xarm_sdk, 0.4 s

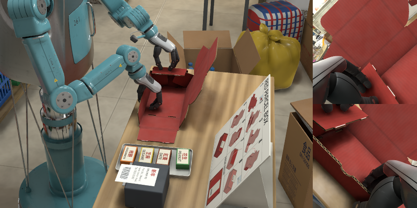R 382 -61 20, -22 0 -98, 97 10 -22, 23, tips 15 28 125, 21 67 124, 4 65 125. L 425 95 97, 2 -2 -100, -100 -3 -2, 20, tips 18 -29 124, 21 -64 125, 4 -64 125. Base. Camera 711 -1530 1020, -16 82 -55, 98 19 0
right.set_servo_cartesian([382.5, -61.2, 20.1, -167.5, -1.0, 95.8])
right.set_gripper_position(201)
right.move_thumb(15.2, 28.3, 124.6)
right.move_index(21.2, 66.8, 124.1)
right.move_middle(3.9, 65.4, 124.7)
left.set_servo_cartesian([424.9, 95.2, 97.2, -178.8, -1.2, -88.1])
left.set_gripper_position(179)
left.move_thumb(18.4, -28.9, 124.0)
left.move_index(21.3, -63.9, 125.2)
left.move_middle(4.1, -64.5, 125.1)
base.move(0.0, 0.0, 0.0)

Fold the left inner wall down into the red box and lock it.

right.set_servo_cartesian([379.2, -62.5, 11.0, -165.9, -0.4, 95.9])
right.set_gripper_position(207)
right.move_thumb(15.4, 28.6, 124.7)
right.move_index(21.2, 68.5, 125.2)
right.move_middle(3.8, 65.7, 124.7)
left.set_servo_cartesian([425.8, 100.7, 69.5, -179.3, 0.1, -87.8])
left.set_gripper_position(180)
left.move_thumb(10.6, -29.5, 124.4)
left.move_index(21.2, -64.8, 125.5)
left.move_middle(4.1, -64.5, 125.2)
base.move(0.1, 0.0, 0.0)
